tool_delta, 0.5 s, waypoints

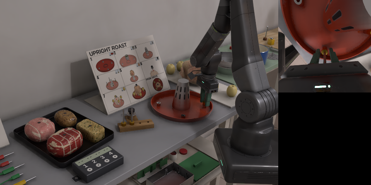R 328 727 1371, 0 100 0, -38 0 92, 32. Camera 763, 1 45 89, 100 -2 0

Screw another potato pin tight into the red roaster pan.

R500501500500501371500
